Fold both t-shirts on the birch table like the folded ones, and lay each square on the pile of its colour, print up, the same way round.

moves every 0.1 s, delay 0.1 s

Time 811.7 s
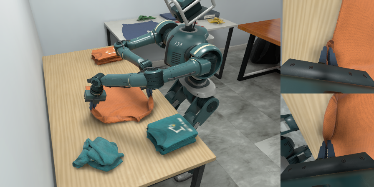C535 R521699524517598506408518465004e473648584 L432699492466594508588529537006e519629461

R523502504503500492500 L483501487493498508500
R514501503502500495500 L490501492495499505500
R504500501501500498500
hold
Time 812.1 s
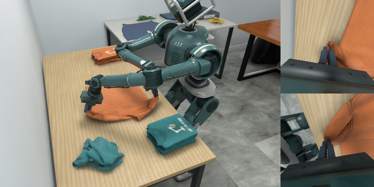C535 R528699525525596510410527466004e474651583 L427699487458591500585539535006e518629463

R500500500
hold
hold
hold
hold
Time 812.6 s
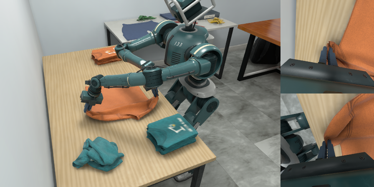C535 R528699525526596510410527466004e474651583 L427699488458591500585539535006e518629463

hold
R504503499501500499500 L497503495499499502500
R509505497501500498500 L495505491498499503500
R511506496501501497500 L494506489497499503500
R510505497 L494505489497499503500
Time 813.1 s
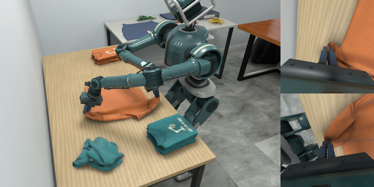C535 R531701524528595511411530467004e475653581 L425701484455589497583543535006e518630463

R509507498500500498500 L495507492
R507509498501499497500 L496509493499500502500
R506511498501500497500 L496511494
R506510499501500497500 L496510495
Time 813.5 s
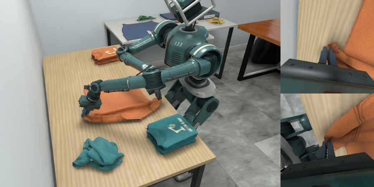C535 R534704523531594512412533467004e477655580 L423704482453588495582546535006e518632463

R504506500 L497506498
hold
hold
R499501499500500500536 L502501500500500500534
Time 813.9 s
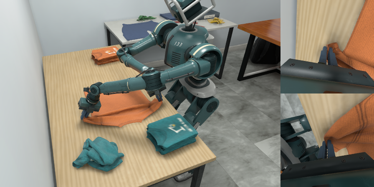C535 R535706523532594512412534467004e477657579 L423706481453588495582546535006e517635464

R496502499 L504502501
R496501499 L503501501
R497500499 L502501501
R500500500 L500503500
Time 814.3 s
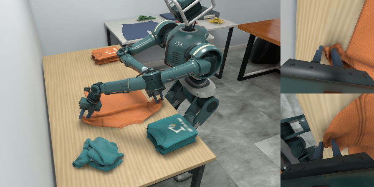C535 R534707523532594512412534467030e477657580 L424706481452588495582546535034e518634463

R502500500 L499504500
R502499501 L497503499
R502496501 L495500498
R502490501 L495494498
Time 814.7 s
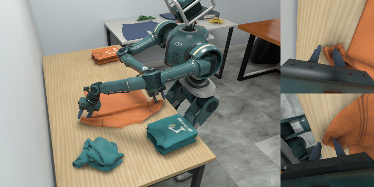C535 R535706523532594512412534467040e477657579 L423706480453588495582546535040e517634464

R502484501 L496486499
R500478505 L497478500
R496473510 L499473500
R488469518 L502472501
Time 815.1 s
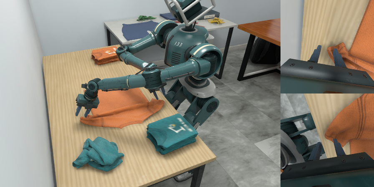C535 R535697526532594512412534467040e475652580 L421697480453588495582546535040e517630464

R482470522 L504474501e503480494
R487482515 L503484501
R496494505 L501495501
hold
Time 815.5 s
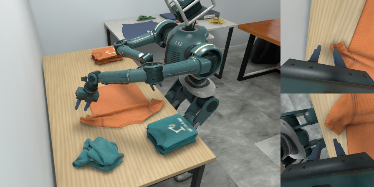C535 R530688532532594512412534467040e472647587 L422690481453588495582546535040e518625462

R500500500
R497501501500500500540 L502500500500500499540
R485501506499500502540 L512500500500500497540
R471500511498500505540 L523500499500499495540
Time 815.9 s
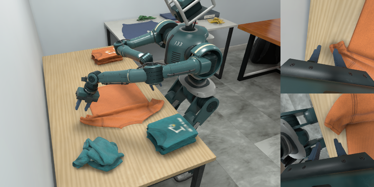C535 R527688533531594512412533467052e471647590 L424690481455589495583544535050e519624461

R465500513498499506540 L529500499501499494540
R465500513498499506540 L529501499501500494540
R465500513498499506540 L528501499501500494540
R465500513498499506500 L528500499501499493533
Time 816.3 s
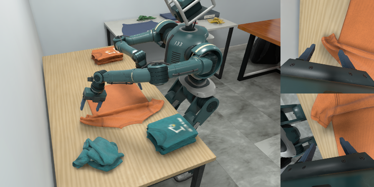C535 R513688538523597509410525465080e470644599 L435690480461592496586537536081e523621455

R464500513498499506500 L529501499501499493500
R464500513498500506500 L529501499501500493500
R465500514498500506500 L529501499501500493500
R465501514498499506500 L528500499501499493500
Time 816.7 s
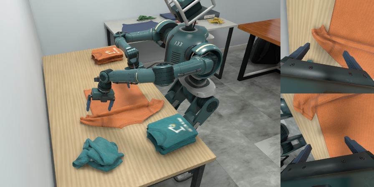C535 R498688544515599506408516464110e469641611 L448690480471596497589528537110e528618449

R465501513498499506500 L528500500501499494500
R464500513498499506500 L529501500501500494500
R464501513498500506500 L529502499501500493500e510493492
R466503512498500505500 L529503499501499493500
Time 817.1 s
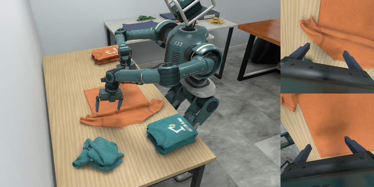C535 R480689550505600502408505462110e471639623 L463691479481598498591518538110e534615443

R468507511498499504500 L529506501500500493500
R468511510499499503500 L530509501500500493500
R469516509 L530512501501500493500
R471519508 L530514501501500493500
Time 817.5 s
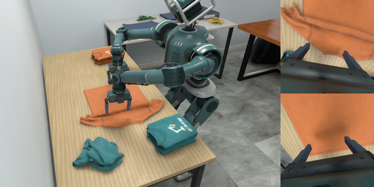C535 R466693555501600500408501461110e473640629 L476694480491600499592509539110e538615439

R474522506 L528518502501500493500
R478524505 L524521502501500494500
R485528504 L517525501500500496500
R490528502 L511527500500500498500
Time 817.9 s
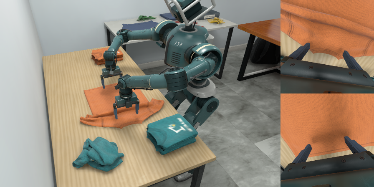C535 R457702557501600500408501461110e473643629 L485702480499600500592501539110e540617438

R495518501 L505518501
L501505500
hold
hold
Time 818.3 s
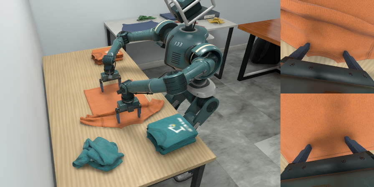C535 R455708557501600500408501461110e474646629 L487708480500600500592500539110e539621437

R500500500 L500500500
R500501500
R500502500 L500501500
R500502500 L500502500
R500502500 L500503500
hold
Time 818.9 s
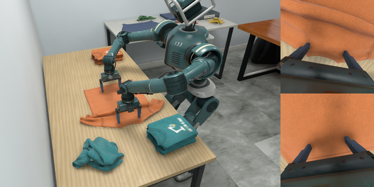C535 R455709557500600500408500461110e474646629 L487709481500600500592500539110e539621437

R500502500 L500502500
hold
R500502501 L500502500
R499502504 L500502500
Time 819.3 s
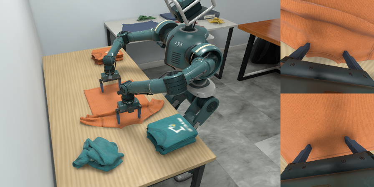C535 R455709557500600500408500461110e474646629 L487709481500600500592500539110e539622437

R497502508
R496502510 L500502500
R496502511
R496502511
